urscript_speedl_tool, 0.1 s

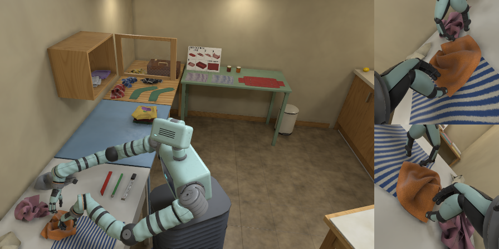R -637 1175 959, -1 100 -2, -22 -2 -97, 30, tips 13 19 105, 17 60 106, 3 61 105. L -537 1175 851, -1 100 -1, 98 1 20, 30, tips 13 -18 104, 18 -60 105, 4 -61 105. Base. Camera 1227, 3 54 84, 100 -5 0

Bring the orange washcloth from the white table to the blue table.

speedl(in_tool([-0.004, 0.003, 0.023, 0.00, 0.00, 0.00]), a=5) # right
rq_move(160) # right
set_thumb([0.000, 0.000, 0.000]) # right
set_index([0.000, 0.000, 0.000]) # right
set_middle([0.000, 0.000, 0.000]) # right
speedl(in_tool([0.006, 0.002, 0.027, 0.00, 0.00, 0.00]), a=5) # left
rq_move(161) # left
set_thumb([0.000, 0.000, 0.000]) # left
set_index([0.000, 0.000, 0.000]) # left
set_middle([0.000, 0.000, 0.000]) # left
set_base([0.000, 0.000, 0.00])
